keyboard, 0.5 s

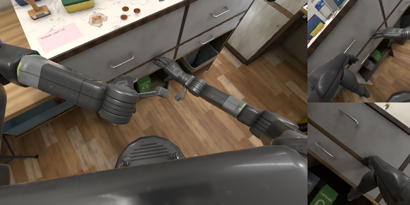R 50 618 422, -50 73 46, -53 -68 50, 96, tips 15 -12 123, 20 116 120, 5 116 122, -11 112 119, -27 105 102. L -77 466 207, 0 100 0, 23 0 -97, 96, tips 15 12 123, 21 -106 124, 4 -106 126, -13 -107 122, -28 -104 102. Base. Head -8 60. Camera 1246, 2 93 36, 100 -2 0

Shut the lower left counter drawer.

R> d27 r11 s28 k4 l3 index 2 -15 7 middle -1 -16 6 ring -1 -14 7
